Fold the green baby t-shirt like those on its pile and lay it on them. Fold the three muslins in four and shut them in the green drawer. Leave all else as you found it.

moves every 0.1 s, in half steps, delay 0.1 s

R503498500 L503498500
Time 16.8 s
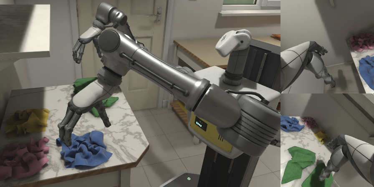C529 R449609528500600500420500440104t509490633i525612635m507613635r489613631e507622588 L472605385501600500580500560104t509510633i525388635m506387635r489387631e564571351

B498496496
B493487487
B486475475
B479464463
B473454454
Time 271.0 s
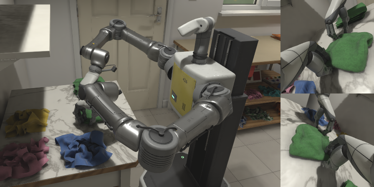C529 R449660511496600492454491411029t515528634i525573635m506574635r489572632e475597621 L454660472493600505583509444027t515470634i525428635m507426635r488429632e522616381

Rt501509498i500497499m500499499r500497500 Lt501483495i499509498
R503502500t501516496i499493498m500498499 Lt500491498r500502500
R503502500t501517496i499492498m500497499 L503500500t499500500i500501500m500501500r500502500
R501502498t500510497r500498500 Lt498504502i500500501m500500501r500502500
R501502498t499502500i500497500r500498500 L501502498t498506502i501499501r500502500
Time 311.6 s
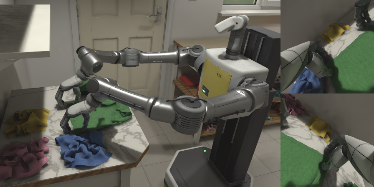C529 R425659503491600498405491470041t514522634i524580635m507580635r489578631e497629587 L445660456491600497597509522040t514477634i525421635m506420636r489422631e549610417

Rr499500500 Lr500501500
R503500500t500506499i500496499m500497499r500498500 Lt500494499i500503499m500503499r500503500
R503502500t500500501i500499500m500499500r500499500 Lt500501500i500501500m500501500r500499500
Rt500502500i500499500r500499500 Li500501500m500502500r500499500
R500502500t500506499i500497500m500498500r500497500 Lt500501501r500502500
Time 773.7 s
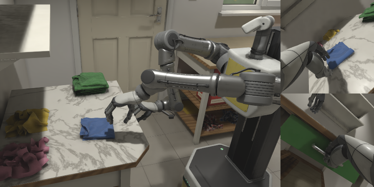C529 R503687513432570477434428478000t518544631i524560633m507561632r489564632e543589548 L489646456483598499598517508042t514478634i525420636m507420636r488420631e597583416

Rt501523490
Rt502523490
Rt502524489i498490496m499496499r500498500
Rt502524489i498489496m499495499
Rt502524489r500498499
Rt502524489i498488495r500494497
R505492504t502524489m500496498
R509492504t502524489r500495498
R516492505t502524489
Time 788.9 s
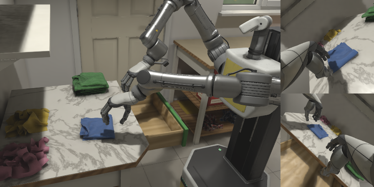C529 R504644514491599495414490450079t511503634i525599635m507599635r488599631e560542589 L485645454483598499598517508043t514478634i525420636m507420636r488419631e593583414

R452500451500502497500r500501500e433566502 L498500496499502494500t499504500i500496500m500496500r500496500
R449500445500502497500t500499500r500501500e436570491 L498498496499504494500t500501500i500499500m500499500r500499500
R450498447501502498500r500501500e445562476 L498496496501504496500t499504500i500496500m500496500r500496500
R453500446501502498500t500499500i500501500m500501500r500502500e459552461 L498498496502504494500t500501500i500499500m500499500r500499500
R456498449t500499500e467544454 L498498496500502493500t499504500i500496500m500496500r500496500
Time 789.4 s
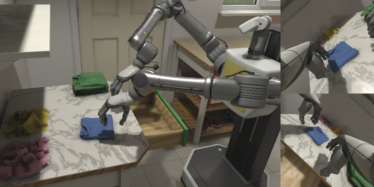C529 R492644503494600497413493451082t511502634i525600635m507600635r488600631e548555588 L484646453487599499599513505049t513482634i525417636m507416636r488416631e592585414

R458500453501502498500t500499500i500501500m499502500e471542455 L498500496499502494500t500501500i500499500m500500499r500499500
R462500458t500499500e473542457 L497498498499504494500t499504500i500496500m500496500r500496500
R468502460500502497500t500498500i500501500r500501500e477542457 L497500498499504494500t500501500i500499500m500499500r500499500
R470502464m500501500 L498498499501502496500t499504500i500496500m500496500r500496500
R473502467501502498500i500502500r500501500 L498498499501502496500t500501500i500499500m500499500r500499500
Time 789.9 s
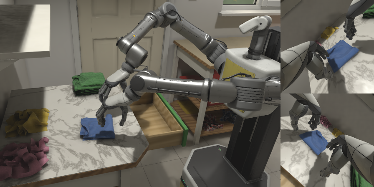C529 R481645489497600498412497453086t510500634i525601635m506602635r488602631e541566575 L483646452493600500600507502057t513486634i525412636m507412636r488412631e590588415

R479504471r500501500 L498498499499504494500t499504500i500496500m500496500r500496500
R484504475501502498500t500499500m500501500r500502500 L498500499499504494500t500501500i500499500m500499500r500499500
R487504480r500501500 L497500500499504494500t499504500i500496500m500496500r500496500
R492504484500502497500t500499500i499501500m500502500r500501500 L497500500501502496500t500502500i500499500m500499500r500499500
R496508489t500498500i499502500m500502500r500502500 L500506500501502496500t499505500i500496500m500495500r500496500
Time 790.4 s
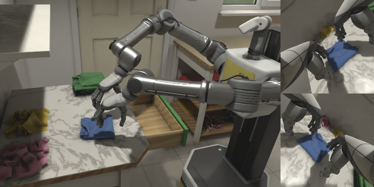C529 R476646483499600500411499454088t510498634i525603635m506603635r488604632e539571569 L482646451498600500600502499064t512489634i525409636m507409635r488408631e588589416

R497514490500500500500t500499500r500501500 L500512500t500502500i500498500m500498500r500498500
R500524490t500498500i500503500m500503500r500503500 L499524502t499505500i500495500m500495500r500495500
R502532491i500501500m500502500r500502500 L499532502t500502500i500498500m500498500r500498500
R502536497t500497500i500502500m500503500r500503500 L500536503t499505500i500495500m500495500r501495500
R501532498t500499500m500501500r500501500 L500532503t500503500i500498500m499498500r501498500
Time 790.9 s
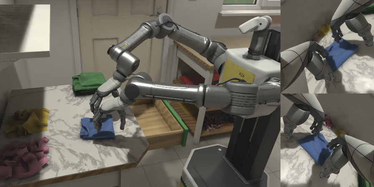C529 R475651480500600500411500454094t510496634i525607635m506607635r488607632e537576566 L482651451500600500600500498075t511494634i525404636m507404635r488403631e587592417

R503522500t500498500i500502500m500502500r500502500 L500522503t499505500i500495500m499495500r500495500
R503512500 L500514503t499507500i499493500m500493500r500493500
Lt499509500i499491500m500490500r500490500
Lm500493500r500493500
hold
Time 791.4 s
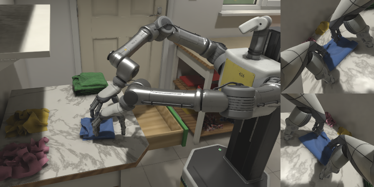C529 R475657479500600500411500454099t509493634i525609635m506609635r488609632e537578564 L481657451500600500600500498093t510503634i525394636m506395636r489394632e586595417

hold
R502500501
L502500501
R503502502
L503502502
R500502503 L503502502
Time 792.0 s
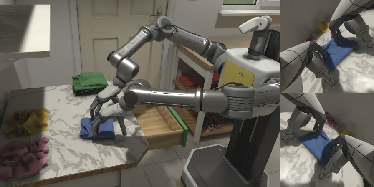C529 R475658479500600500411500454099t509493634i525609635m506609635r488609632e537578564 L481657451500600500600500498099t509506634i524392636m506391636r489391632e586595416

L503502500
R502502501 L502502501
L502502501
R503502502
R503502502 L503500502
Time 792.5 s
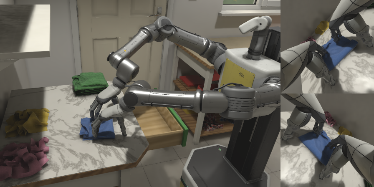C529 R475658479500600500411500454099t509493634i525609635m506609635r488609632e536579564 L481658451500600500600500498099t509506634i524392636m506391636r489391632e586596416

R503502502 L503502502
R504502505 L504502505
R506502509 L507502508500498500500
R509500514 L511500516
R513498520500498500500 L514500521498498499500
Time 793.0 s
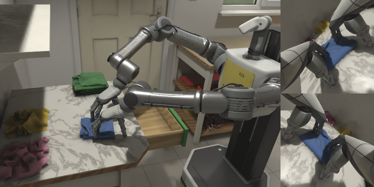C529 R475659480500600500411500454099t509493634i525609635m506609635r488609632e536578565 L482659452500600500600500499099t509506634i524392636m506391636r489391632e586596416

R515498527501496498500 L518502526498498499500
R515500529 L520502530500496500500
R517500531501498498500 L520502533
R520502530500496500500 L521502531501498498500
R518502532 L520504530500498497500
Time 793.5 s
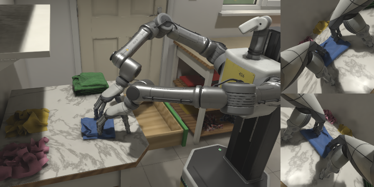C529 R479660487501600500412501452099t509493634i525609635m506609635r488609632e537574572 L486660459500600500600500501099t509506634i524392636m506391636r489391632e586592417

R517504531501498498500 L521502531500496497500
R517502531501498498500 L520504533
R517504531501496498500 L520504533500498497500m501502500
R517504531 L521502531500498497500
R517502531501498498500 L521502531500496497500
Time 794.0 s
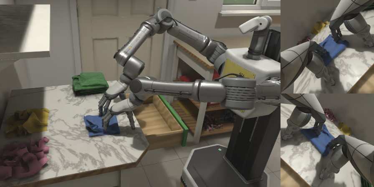C529 R483661494500600500414501449100t509493634i525610635m506610635r488609632e538571579 L491661466501600500600499504100t509506634i524392636m506390635r489391632e586588420

R518502532502498497500i500498501m500498501 L521502531m501503501
R517502531502496497500 L520504533501498496500
R515504529 L520504530501498496500
R513504525502498497500i500497501 L518504526i501500499m501504500
R511504519m500497500 L514504518m501504501
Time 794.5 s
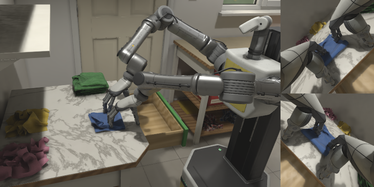C529 R487660502501600501415501447100t509493634i525610635m507610635r488609632e539568586 L496661474501600500600499507100t509506634i524392636m506390635r489391632e585585422

R507504510 L509504512i500499500m501504501
R506502505 L505504506i500499500
Ri500497500m500497500 Lm501504501
R502504501m500497501
Ri500497500
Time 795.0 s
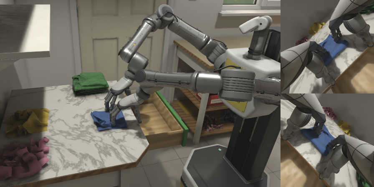C529 R488660504501600501415502447099t509493634i525609636m507608635r488609632e539568587 L497661476501600500600499507099t509506634i525391635m507391635r489391632e585584423

Lm500504501
Rm499499501
hold
Lm500505501
R503504502i500499501m499500500 L504504501
R508504503501500498500 L508504503501498498500m501505501
R511504506i500499501 L512504504
R517504508498500499500t500501500i500498500m500498500 L518504506501500498500i500501500
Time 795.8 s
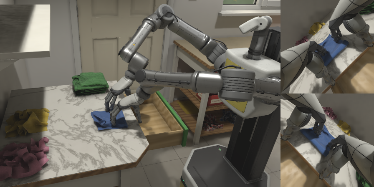C529 R488660504501600501415501447099t509493634i525608636m506609635r488609632e539568587 L497661476501600500600499508099t509506634i525391635m506391635r489391632e585584423

R521506509496498505500t500504501m500499500r500496500 L522504507500500503500i500502500m500501500r500503500
R526508509493500510500t500501500i500500499r501500500 L526506509500500510500t500495501i500504501m499502500r500506500
R527510511492500514500t500502500i500497500m500497500r500497500 L527508511498500516500t500499499i500502500m499503500r500501500
R527512511489500517500t500505501i500496501r500495500 L527510511499500522500t500498499i500503500m500505500r500502500
R527512511488500519500t500499500i500497501m500499501r500500499 L527510511499500524500t500499499r500502500
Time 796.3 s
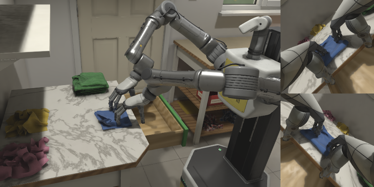C529 R493662506492600495416491447095t510496634i525608635m506608635r489607632e544560586 L502662478491600499599509508094t510503634i525395636m506392635r489394632e588581421

R528512509487500520500t500502499i500495500m500497500r500499500 L524512511499500524500t500499500m500501500r500504500
R526512509487500520500t500501499m500495500r500497500 L523510513497500523500t500492501i500505500m500503500r500507500
R521510509489500521500i500495500r500495500 L521510511496500522500t500497500i500503500m500503500r500501500
R521508509490502520500t501504500i500494500m500495500r500495500 L521508511497500520500t501496500i500505500m500505500r500503500
R522508507488502519500t501505500i500494500m500495500r500495500 L521508509499500522500t500498499i500504500m500505500r500504500
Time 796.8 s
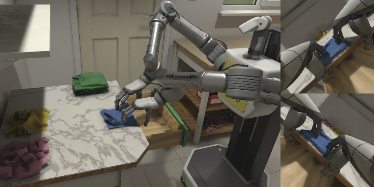C529 R498664508475595483420470449087t510499634i525602635m506603635r489602631e540566594 L507664481470595498595530508084t511498634i525400635m507398635r489399632e589583419

R521508506488500519500t501505500i500494500m500495500r500495500 L521506509499500522500t501497500i500505500m500505500
R520506507488500519500t501505500i500494500m500495500r500495500 L520506510499500522500t501496500i500505500m500505500r500505500
R518504506489500517500t501505500i500495500m501495500r500495500 L517506511498500519500t501495500i500504500m500505500r500505500
R516504505491500516500t501505500i500496500m501495500r500496500 L516504509497500518500i500503500m500505500
R512504504494500511500t500506500i500496500m500498500r500495500 L511502506497500513500t500499500i500501500m500501500r500503500
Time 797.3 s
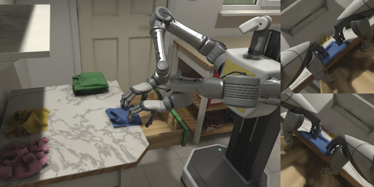C529 R502665509461589475425454452072t511506634i524594635m506595635r489595631e537574598 L511666483454589497589546507073t511494634i525406635m506405635r489405631e588587418

R508502503497502508500t500501500i500498500r500499500 L508502503498500509500t500494500i500505500m500502500r500505500
R502502501t500501500m500499500 L503502502t500499500i500501500r500501500
R500504500499500502500 L502502501t500497500i500501500r500502500
Lt500501500i500499500r500498500
Ri501500501m500499500
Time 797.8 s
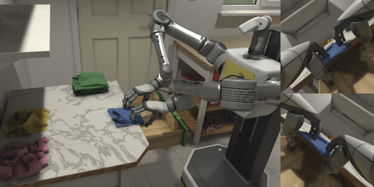C529 R503666509456585471428448454066t512510634i524592635m507593635r489592631e535578599 L512666484448585496585552507065t512490634i525409635m506408635r489409631e586590418

hold
hold
hold
R498498496t500502500i500498500m500497500r500498500 L499496494502500501500t500497500i500503500m500503500r500503500
R494494491500500503500t501504500i500496500m500495500r500496500 L496492489502500504500i500502500m500501500r500505500
R493492490t501505500m500495500r500495500 L494490488t500491500i500505500m500502500r500506500
